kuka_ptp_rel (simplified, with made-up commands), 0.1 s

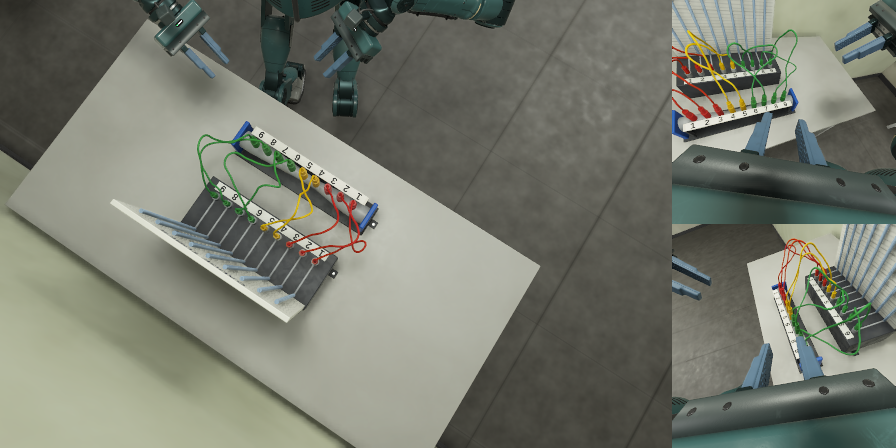R joints 117 56 -71 108 -66 70 8, 432 -122 330, 45 65 -61, 83 -56 0, 34. L joints 125 57 -77 113 -63 68 12, 403 115 334, 45 -65 -62, -82 -57 0, 34. Torso joints 203. Base. Camera 863 198 1187, -13 -2 -99, -12 99 0

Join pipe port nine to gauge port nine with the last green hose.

R: PTP_REL {A1 0.90, A2 -0.07, A3 0.20, A4 1.11, A5 -0.44, A6 0.15, A7 2.07}
